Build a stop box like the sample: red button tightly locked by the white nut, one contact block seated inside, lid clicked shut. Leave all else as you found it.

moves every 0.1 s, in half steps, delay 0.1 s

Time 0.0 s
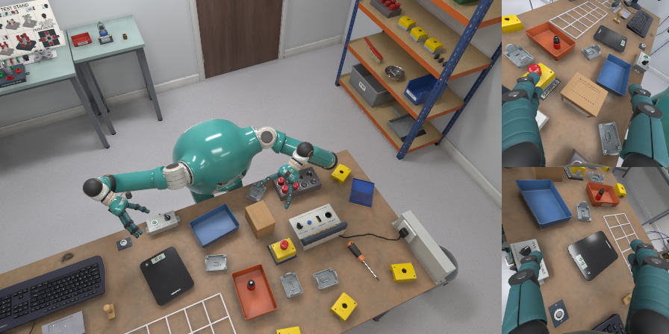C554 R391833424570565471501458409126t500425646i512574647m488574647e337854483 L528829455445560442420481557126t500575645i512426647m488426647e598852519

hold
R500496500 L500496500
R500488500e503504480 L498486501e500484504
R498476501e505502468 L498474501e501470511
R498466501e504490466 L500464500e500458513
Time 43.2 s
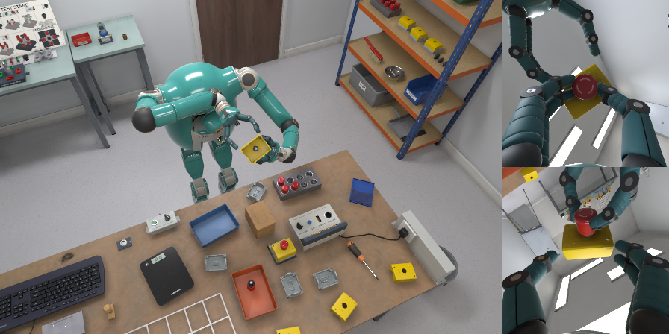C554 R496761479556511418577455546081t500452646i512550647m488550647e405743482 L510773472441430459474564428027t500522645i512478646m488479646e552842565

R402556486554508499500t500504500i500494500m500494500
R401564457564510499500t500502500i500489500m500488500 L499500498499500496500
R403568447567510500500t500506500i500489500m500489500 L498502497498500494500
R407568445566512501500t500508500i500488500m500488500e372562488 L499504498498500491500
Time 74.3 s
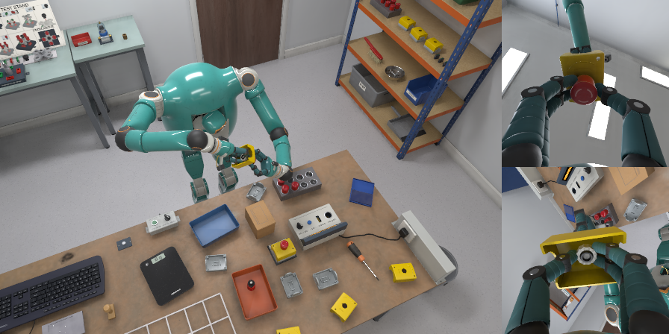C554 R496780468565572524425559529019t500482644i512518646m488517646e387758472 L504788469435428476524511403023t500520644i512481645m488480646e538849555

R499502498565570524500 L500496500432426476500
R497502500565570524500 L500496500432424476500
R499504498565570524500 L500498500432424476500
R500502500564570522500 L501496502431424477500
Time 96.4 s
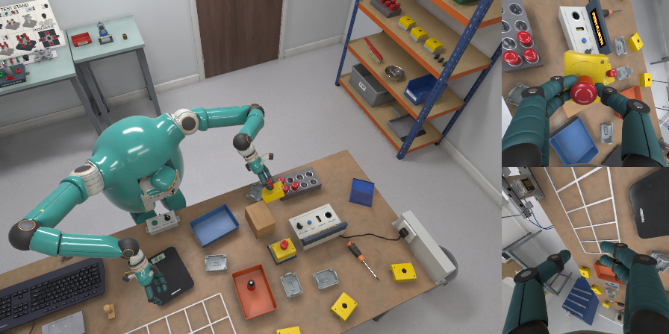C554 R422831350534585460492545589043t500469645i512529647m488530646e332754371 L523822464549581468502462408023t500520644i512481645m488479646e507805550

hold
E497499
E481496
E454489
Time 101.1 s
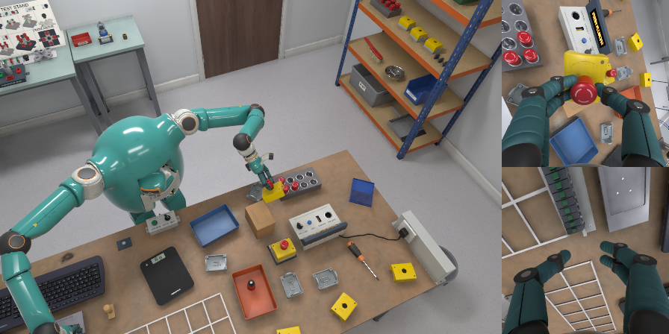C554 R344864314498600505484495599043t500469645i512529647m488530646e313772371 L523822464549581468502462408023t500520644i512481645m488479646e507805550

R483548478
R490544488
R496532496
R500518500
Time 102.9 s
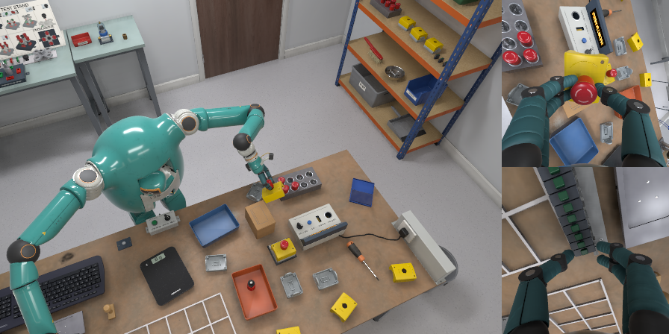C554 R340877310498600504485496599031t500476646i512523647m488524647e318779367 L523822464549581468502462408023t500520644i512481645m488479646e507805550

Rt500501500i500498500m500499500
Rt500504499i500496499m500498499
Rt500508497i500494497m500496498
Rt500509497i500493497m500495498
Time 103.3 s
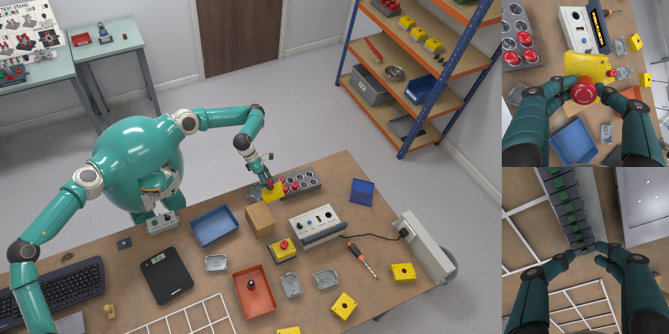C554 R340877310498600504485496599027t500477646i512522647m488521646e318779367 L523822464549581468502462408023t500520644i512481645m488479646e507805550

Rt500509497i500492497m500495498
Ri500491498
Rm500498500
R500500500502500500500t500507498
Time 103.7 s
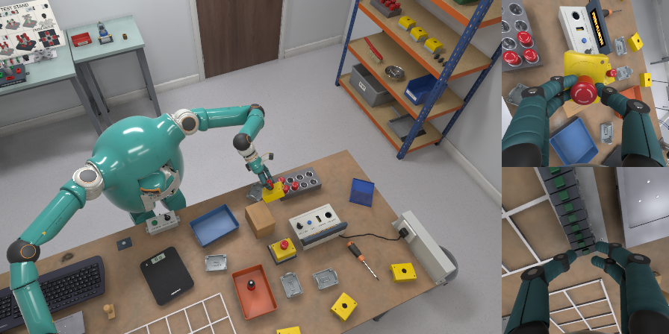C554 R340877310498600504485496599023t500479645i512522647m488516644e318779367 L523822464549581468502462408023t500520644i512481645m488479646e507805550

Ri500490497
hold
R500498502
R500484502
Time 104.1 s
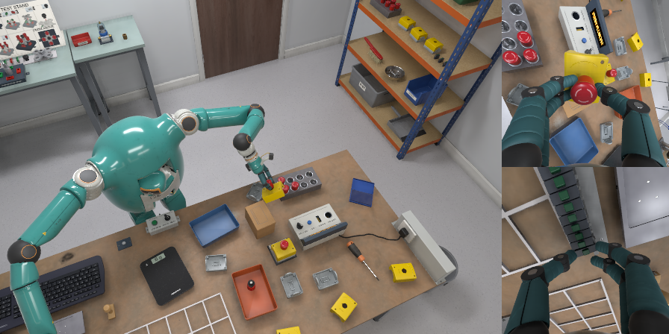C554 R340877310498600505485495599022t500479645i512522647m488515645e319779367 L523822464549581468502462408023t500520644i512481645m488479646e507805550

R500464502e492476508
R500436504498500500500
R506412512496498502500
R519404539492494508500
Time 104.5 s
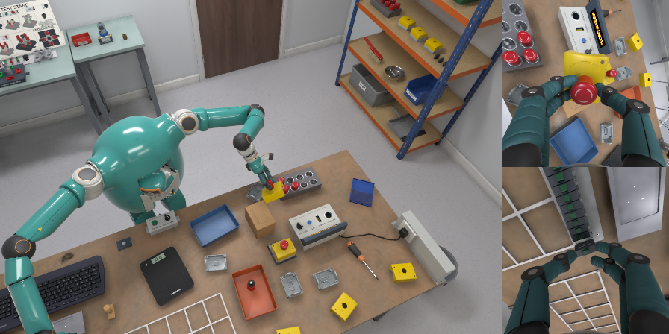C554 R340866311497600504485496599022t500479645i512522647m488515645e316774369 L523822464549581468502462408023t500520644i512481645m488479646e507805550

R534404565486490514500
R545422585481488519500 Lt500476490i500519492m500523491
R551444595477486523500
R559456602477484525500
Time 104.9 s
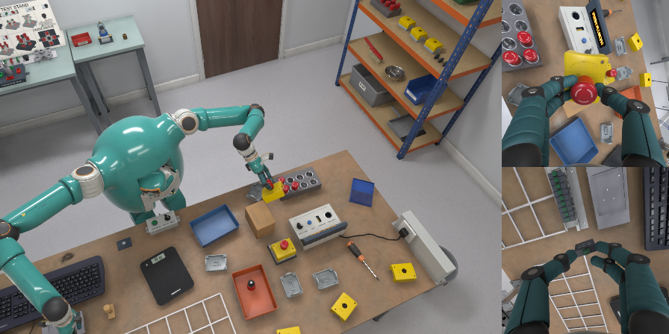C554 R348848325486599490477507597022t500479645i512522647m488515645e304767378 L523822464549581468502462408023t500521645i512481645m488479646e507805550

R565458608477484527500
R571462610481482527500
R577466608485480526500
R583474604491480524500
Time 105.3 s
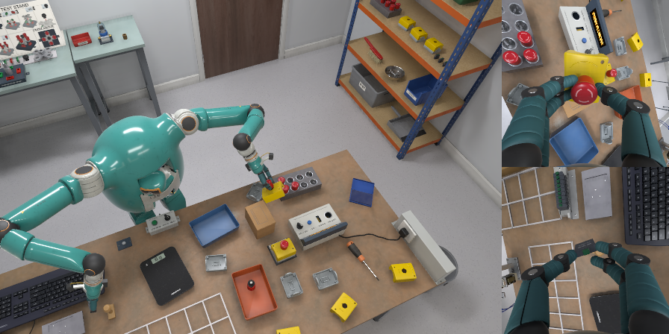C554 R362838347471591470462518591022t500479645i512522647m488515645e305764378 L523822464549581468502462408023t500521645i512481645m488479646e507805550

R589480599497478522500e635456462
R595486593503478520500e649454476
R601490589507476518500e654460489
R604502581510474514500
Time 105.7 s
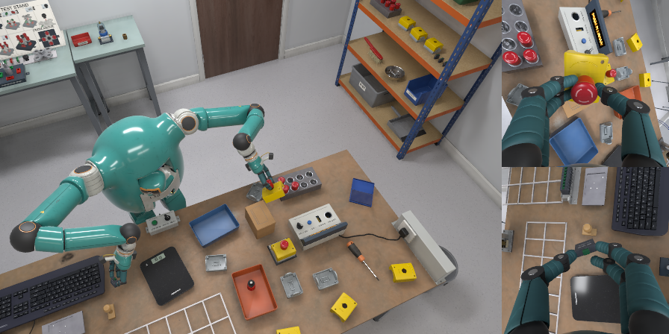C554 R381834368463584461445514582022t500479645i512522647m488515645e332755371 L523822464549581468502462407023t500521645i512481645m488479646e507805550

R610502575514472510500
R612512567520472505500
R616518559524472501500
R616524551526470499500e591520519
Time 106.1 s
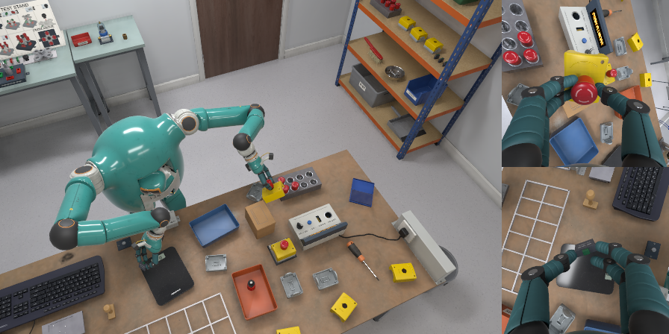C554 R405835383465586463429501570022t500479645i512522647m488515645e362753372 L523822464549581468502462407023t500521645i512481645m488479646e507805550

R617528544526468495500
R619530540528468491500
R619534536530468489500
R619536530530466487500
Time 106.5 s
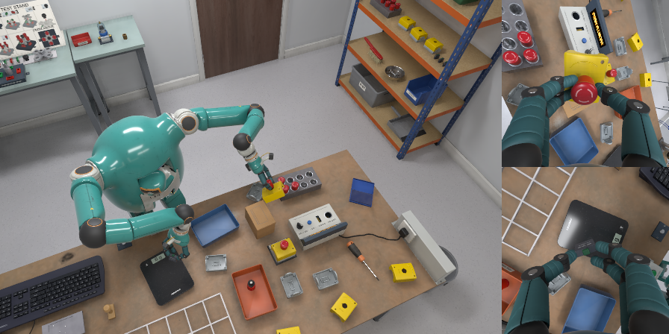C554 R431842394475593474414491551022t500479645i512522647m488515645e381760376 L523822464549581468502462408023t500521645i512481645m488479646e507805550

R619540526530466485500
R617546525530468483500
R611552523528468483500
R585566515522476487500
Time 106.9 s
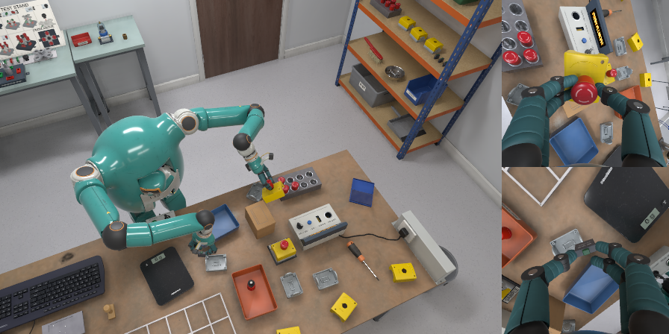C554 R457851401488599492404491526022t500479645i512522647m488515645e394772380 L523822464549581468502462408023t500521645i512481645m488479646e507805550

R550576507512486492500
R522572499504492494500
R506556496
R500534496500500498500
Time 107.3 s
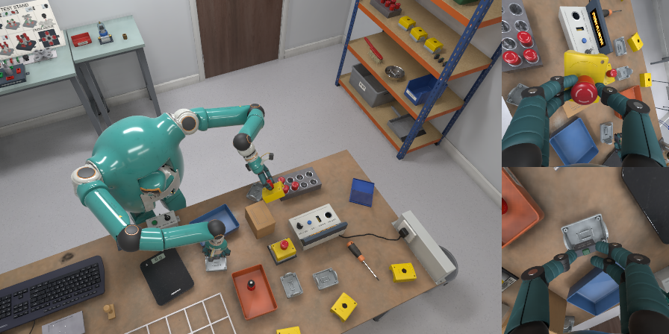C554 R467866403493600499401493515022t500479645i512522647m488515645e401785383 L523822464549581468502462408023t500521645i512481645m488479646e507805550

R500512498
hold
hold
R498522500
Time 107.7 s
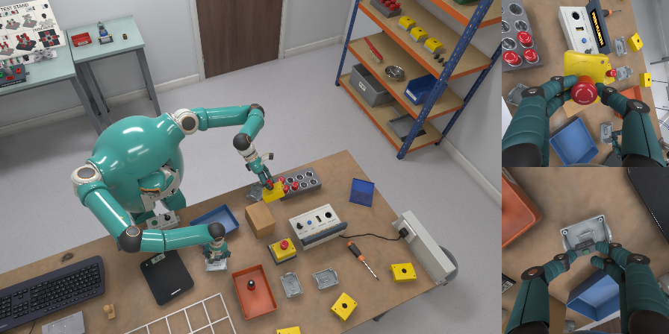C554 R467868403494600499401494516022t500479645i512522647m488515645e401787384 L523822464549581468502462408023t500521645i512481645m488479646e507805550

R496544500500502502500
R494548500
R496532500
R498518500
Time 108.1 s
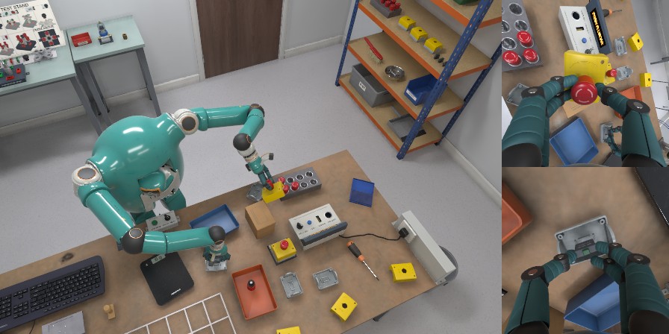C554 R466876403492600499402493516022t500479645i512522647m488515645e402792384 L523822464549581468502462408023t500521645i512481645m488479646e507805550

R500508500500500500500
hold
hold
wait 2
R498502502502500502500t500506499i500489496
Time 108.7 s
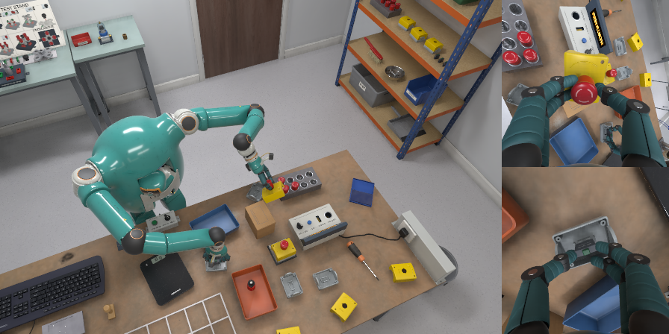C554 R466878403492600499402493516022t500479645i512522647m488515645e402793384 L523822464549581468502462408023t500521645i512481645m488479646e507805550

R498504502
R500508502
R500508500
R500510500
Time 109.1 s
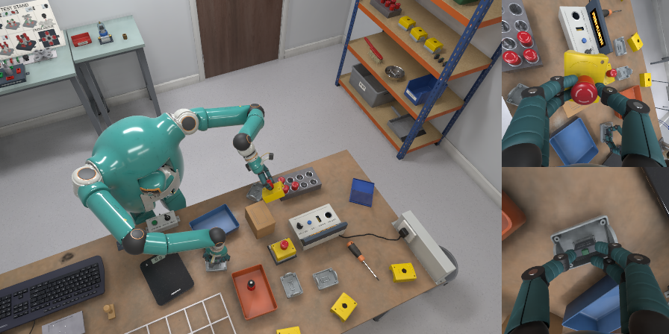C554 R465879403491600500402492516023t500478646i512521646m488515645e402794385 L523822464549581468502462408023t500521645i512481645m488479646e507805550

R500508500
R500510500
R500500500 L500500500
hold
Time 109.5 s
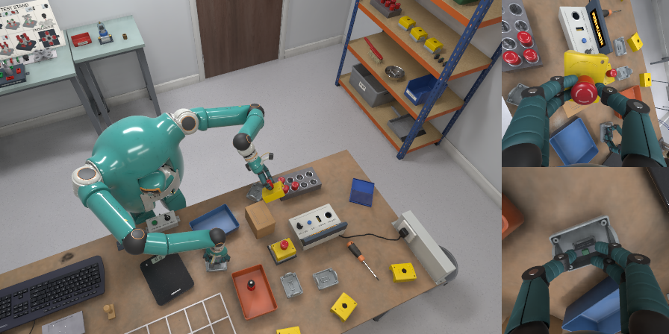C554 R466880403492600500402492516022t500479646i512521646m488515645e402795385 L523822464549581468502462408023t500521645i512481645m488479646e507805550

Ri500491498
hold
hold
hold
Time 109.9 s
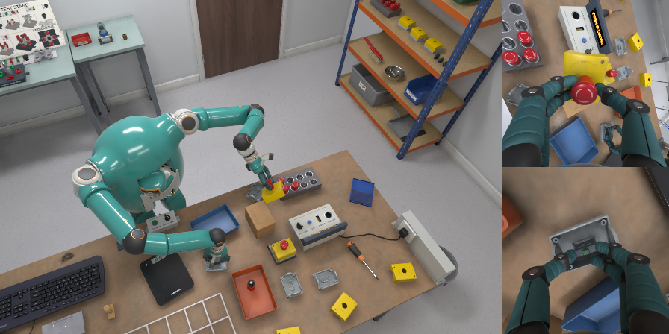C554 R465880403492600500402492516023t500479646i512522647m488515645e402795385 L523822464549581468502462408023t500521645i512481645m488479646e507805550

R500500500500502500500t500506498i500492498
Rt500502499i500497499
Rt500499500i500501500m500501500
R500498500500498500500t500498500i500502500m500502500
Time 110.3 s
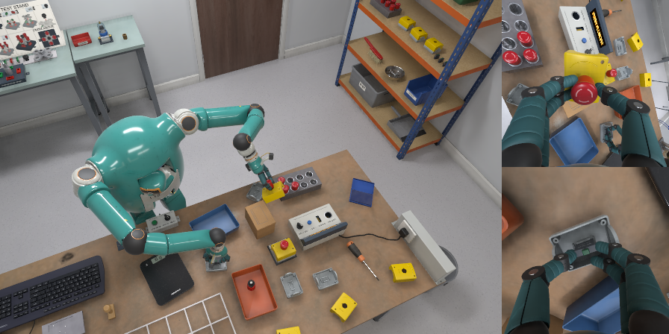C554 R465880403492600500402492517023t500479646i512522647m488515645e402795385 L523822464549581468502462408023t500521645i512481645m488479646e507805550

R500484500t500497500i500503500m500504500
R498464498m500503500 L496500500500502502500
R496434496 L480496501496510510500
R488412494500500502500t500496500i500502500m500507501 L460492503491522518500
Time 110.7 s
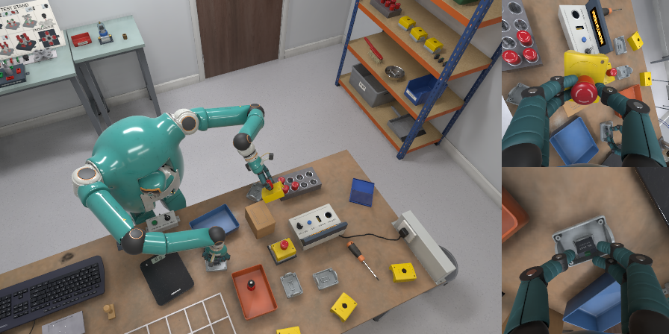C554 R465875403492600500402492516029t500476646i512525647m488518645e402792384 L522822464547582467501462408023t500521645i512481645m488479646e507805551

R467400479498498504500t500495500i500503500m500508502 L438486506485534528500
R445402460498498506500t500496500m500508502 L422484504483542537500t500473488i500520493m500524490
R426412444498498506500m500505501 L412484497483548541500e484542516
R416426436496496508500 L406486489485548542500t500470485i500523491m500527488e492552492
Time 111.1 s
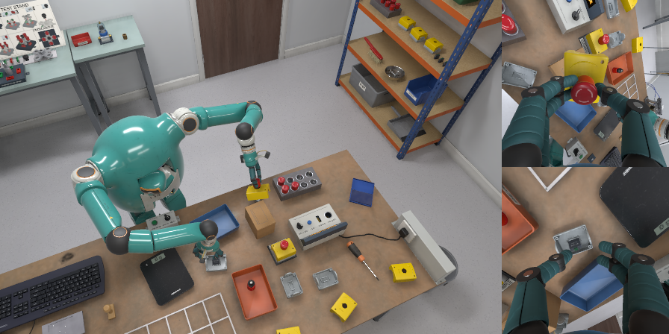C554 R457854397489599498402490516038t500471646i512528647m488526647e394780378 L507819465517584449487451414023t500521645i512481645m488479646e504807558

R412432431494494508500 L397490477489548540500t500467482i500526488m500529486
R410436427492492506500m500501500 L391496465493546536500t500465480i500527487m500531485
R410440425490490504500 L390504445501536528500t500465481
R408446421486488502500 L394512429511524520500e525510391
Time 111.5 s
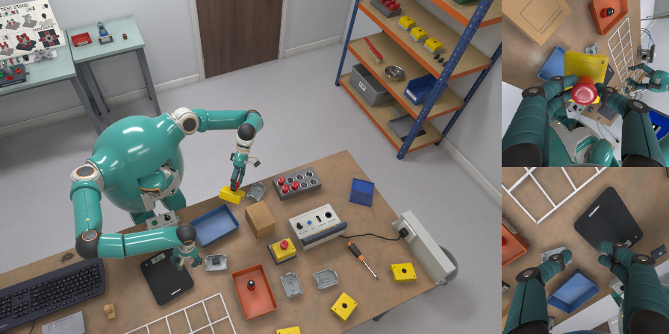C554 R437839381485599493402486512040t500471646i512528647m488527647e376769370 L484818459475579444475439424023t500520644i512482645m488480646e504816552

R409454415480484497500 L405520415518508509500e524496365
R411462411474482491500 L417528402526496501500t500468483i500525489m500529487e517484345
R413476407468476485500e374482498 L429534394532484493500t500473487i500521491m500525489e503474332
R417486404461472481500 L439536390534474487500t500471485i500522490m500527488e483468326
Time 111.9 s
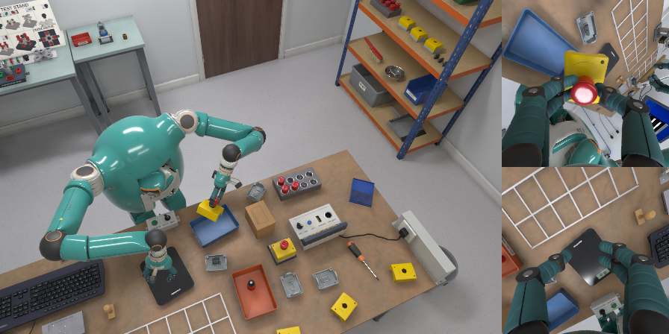C554 R418830362492597475400492501040t500471646i512528647m488528647e352763367 L464823440468586459475451416023t500520644i512482645m488480646e509816524

R429496412461474479500 L445540386538466483500t500467482i500525488m500529486e465454329
R446508428465476481500 L451544385539460481500t500465481i500527487m500531485e449438339
R464506447472482485500 L457542385537458479500e434422352
R475506465480488489500 L463546389537456481500t500466481e420416364
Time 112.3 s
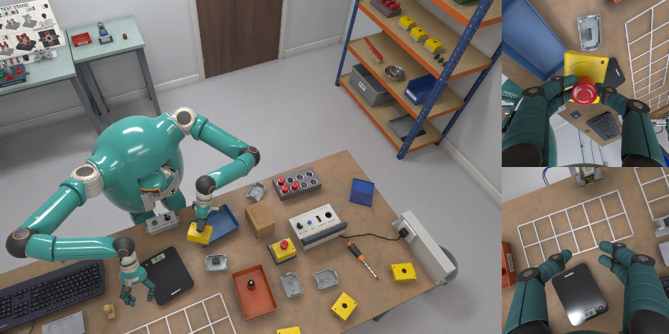C554 R405829344513586451402505482040t500471646i512528647m488528647e326763369 L452833415488597481495480402023t500520644i512482645m488480646e501806487

R487502482490494492500 L473552411530464483500e421446396
R496502494 L482560435520474487500
L491558464510484494500
L498550488
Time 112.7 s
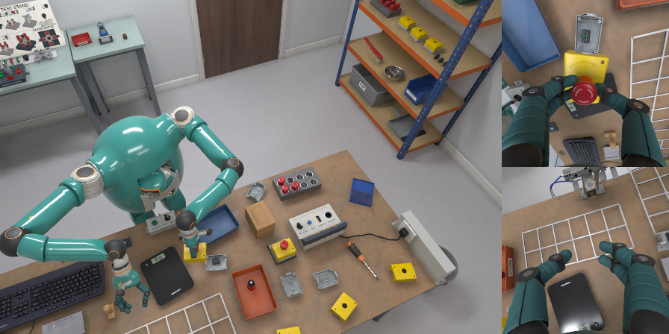C554 R403830340519582446403508478040t500471646i512528647m488528647e318765371 L447845398501600500517500401023t500520644i512482645m488480646e484795464

L502528500t500467482i500525488m500529486
L500510500t500472487i500521491m500525489
Lt500476490i500518493m500522491
hold
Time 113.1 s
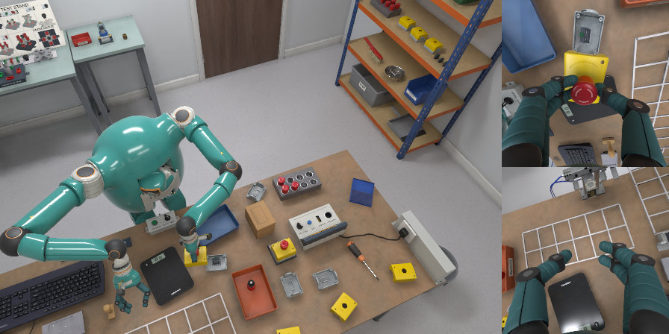C554 R403830341519582446403508478040t500471646i512528647m488528647e318765371 L447850398502600500518500402023t500521645i512481645m488479646e482798462

Lt500476489
R500500500
R508500510498496506500 L502486502
R527500531494488516500 L502460504498500502500
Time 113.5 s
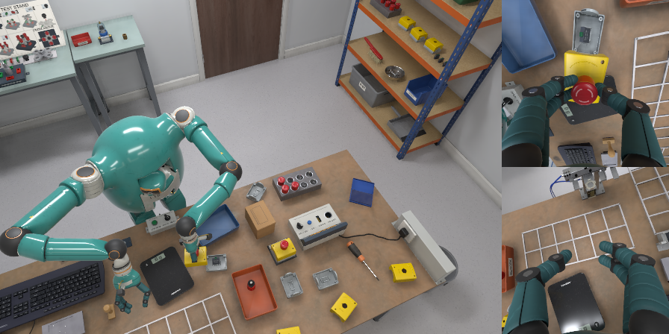C554 R403830341518582446403507478040t500471646i512528647m488528647e318765371 L447850398501600500518500402023t500521645i512482645m488480646e482798462

R552502556491478528500 L517442520494504508500
R574506580487470540500 L544442553485508518500
R587508593487466548500e660482487 L566452578477510525500t500473488i500519492m500524490
R591510599489462548500e672480509 L577464592475508527500t500470485i500522490m500526488
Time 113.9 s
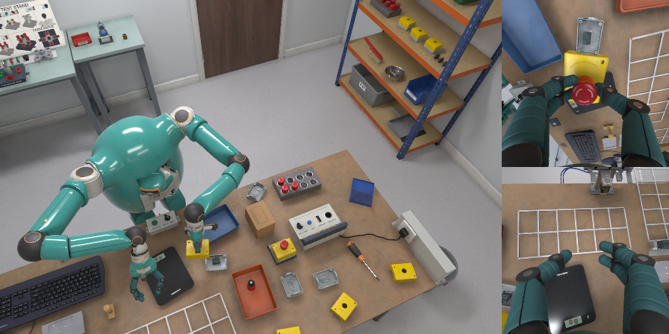C554 R415831354509581443410482460040t500471646i512528647m488528647e335764367 L452838405492599492515493401023t500521645i512482645m488480646e491795470

R589514595493460544500 L577472594477506525500t500466482i500525489m500529487
R587520593497458542500 L579474590479500519500t500465480i500526487m500530485
R585528592501456538500 L583476586482494513500
R587534587505450532500 L587478583484490504500t500467482i500525488m500529486
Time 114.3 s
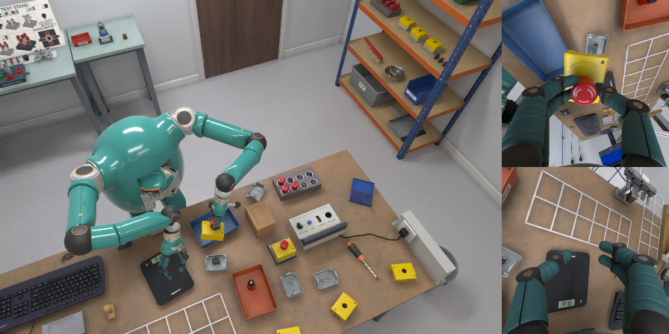C554 R434834374500580440436454438040t500471646i512528647m488528647e370761371 L469832424477594474515477404023t500520645i512482645m488480646e508799501

R585540584509446526500 L588480579488484494500t500472486i500521491m500525489
R582548582513444518500e571524536 L588480575492478486500t500476489i500518493m500522491
R578556574514442510500 L588482571493472478500t500474488i500519492m500524490
R574564568514440506500 L592484569495468470500t500476489i500518493m500522491
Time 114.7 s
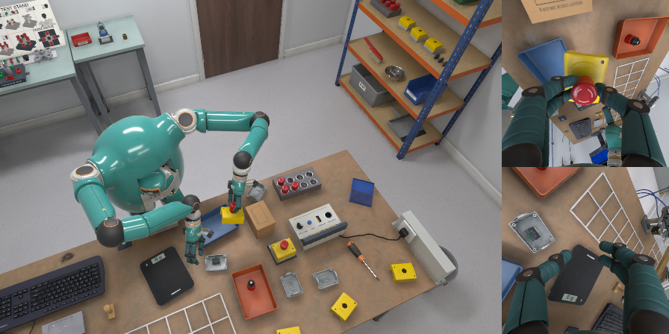C554 R452843393508584447475450417040t500471646i512528647m488528647e391766379 L489827441488592463526467409023t500521645i512481645m488479646e512796529

R562572554512448502500 L594486567497466464500t500472486i500521491m500525489
R541578531508464498500 L594486563499464460500t500475489i500518493m500522491
R520576511504482498500 L586488557501466460500
R506560500502494498500 L573490548501470462500t500472486i500521491m500525489
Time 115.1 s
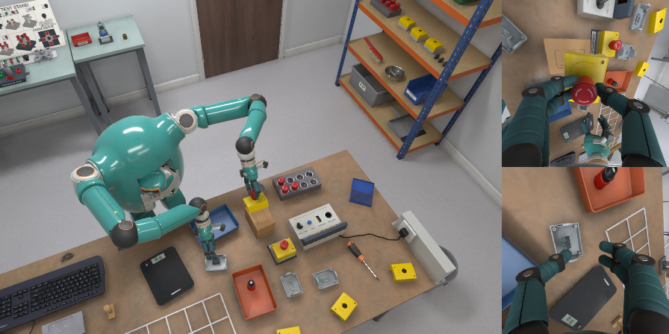C554 R464859403522588458505456410040t500471646i512528647m488528647e398776382 L510824455523590462538456418023t500521645i512481645m488479646e509787548

R502538498 L559492536499474468500
R500518496 L545494527499480476500t500475489i500518493m500522491
R500508498 L529496517502488484500
L512498508
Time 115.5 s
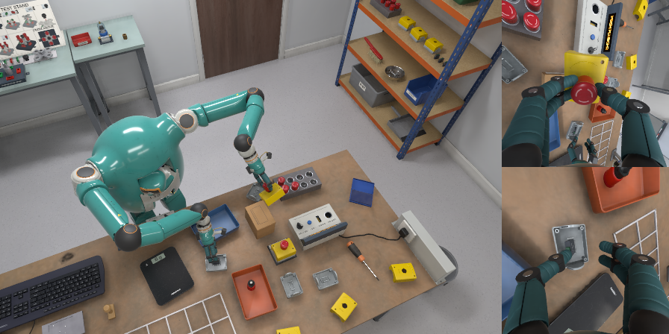C554 R465867403523588459506456410040t500471646i512528647m488528647e400782383 L523823463547582468541448425023t500521645i512481645m488479646e506783555

hold
hold
R498520504500498500500
R498540506500498502500
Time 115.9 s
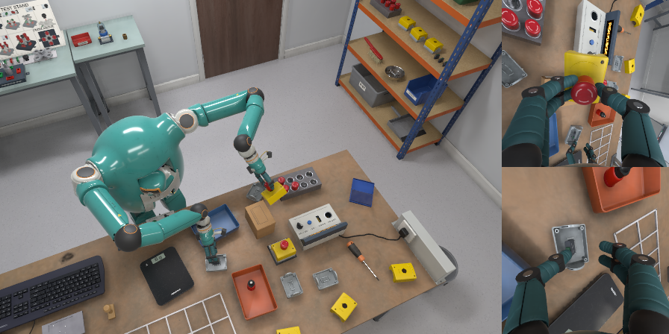C554 R465867403523588459506456410040t500471646i512528647m488528647e400782383 L524822463549582469541447426023t500521645i512481645m488479646e506783555

R498544506500498502500
R500534506
R498520504
hold
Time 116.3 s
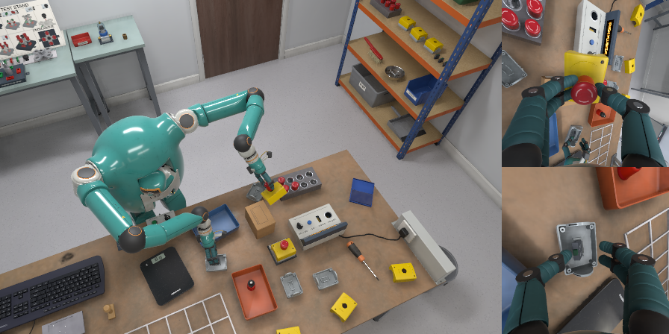C554 R464876404523588459507457410040t500471646i512528647m488528647e401788384 L524822463549582469541447426023t500521645i512481645m488479646e506783555

R500500500
hold
hold
R500504500
R500510498
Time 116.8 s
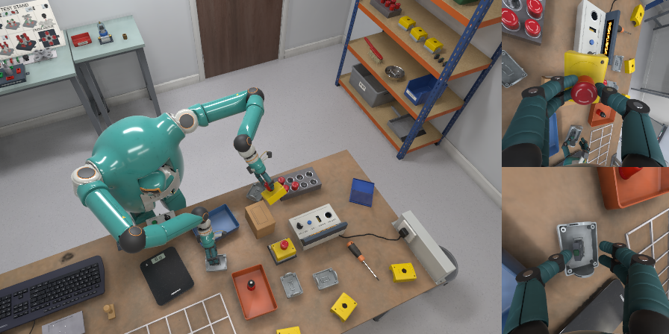C554 R464876404523588459507457410040t500471646i512528647m488528647e401788384 L524822463549582469541447426023t500521645i512481645m488479646e506783555

R502510496
R502506492
R502502490
R502500490
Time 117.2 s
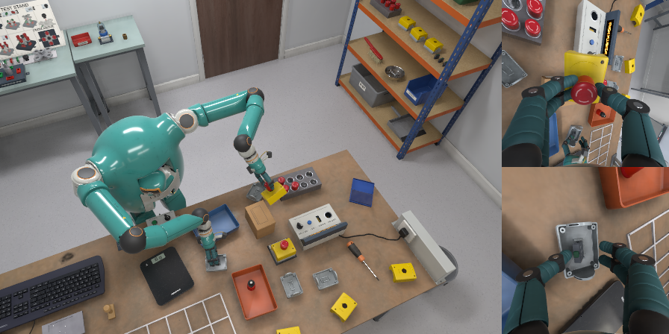C554 R465878403523588459508457410040t500471646i512528647m488528647e401790384 L524822463549582469541447426023t500521645i512481645m488479646e506783555

R502500492
R502500492
R500500492
R500500492
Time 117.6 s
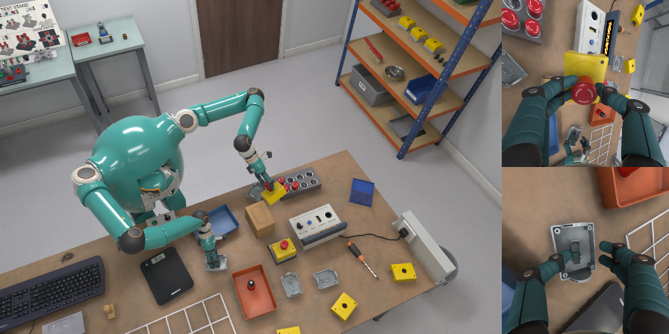C554 R465878401523588459507457410040t500471646i512528647m488528647e401790383 L524822463549582469541447426023t500521645i512481645m488479646e506783555

R500500494
hold
hold
R502496500
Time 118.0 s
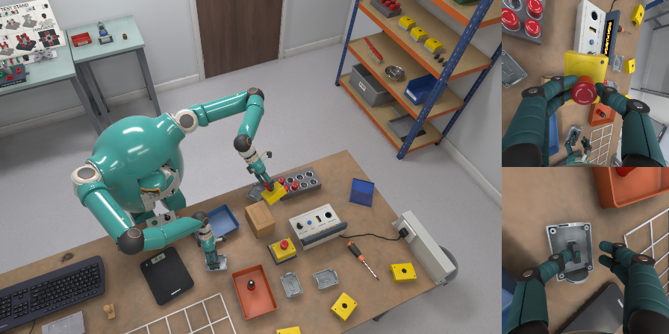C554 R465878400523588459507457410040t500471646i512528647m488528647e400789383 L524822463549582469541447426023t500521645i512481645m488479646e506783555

R500484502
R500466504
R498440506
R496418500 L498500500500500502500
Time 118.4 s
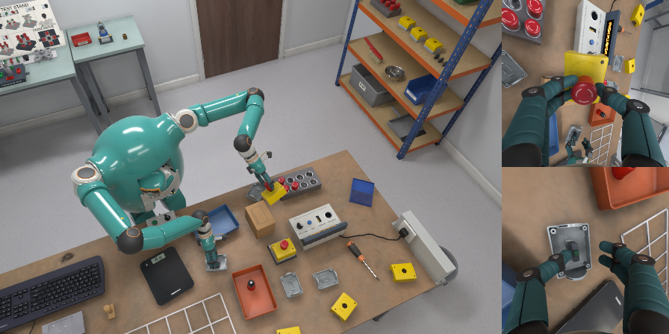C554 R465874401523588459507457410040t500471646i512528647m488528647e400787382 L524822463549582469541447426023t500521645i512481645m488479646e506783555

R475412479500506496500e461434477 L484500490500504514500
R451420453502514492500e435438462 L463502479501510528500
R430438432504520488500e410454451 L443504468501516542500
R420454420504524486500e396468447 L429506458504518552500
